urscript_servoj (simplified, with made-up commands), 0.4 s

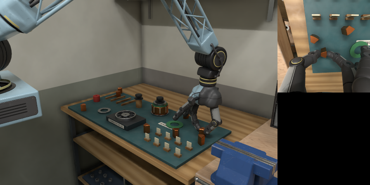R joints 40 52 21 94 -23 40 -98, 709 -292 53, 0 5 -100, 0 100 5, 15, tips 0 -20 176, 30 117 163, 0 18 178, -30 117 163. Torso joints 588. Camera -25 -826 497, 59 74 -32, 78 -63 -3
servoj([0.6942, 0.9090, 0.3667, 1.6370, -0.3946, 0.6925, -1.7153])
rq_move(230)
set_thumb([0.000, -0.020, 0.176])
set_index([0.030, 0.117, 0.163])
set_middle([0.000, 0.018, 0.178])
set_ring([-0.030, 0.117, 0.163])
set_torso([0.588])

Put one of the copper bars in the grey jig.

servoj([0.6892, 0.8212, 0.3876, 1.7109, -0.3766, 0.7054, -1.6936])
rq_move(254)
set_thumb([0.000, -0.011, 0.172])
set_index([0.030, 0.104, 0.172])
set_middle([0.000, 0.004, 0.172])
set_ring([-0.030, 0.104, 0.172])
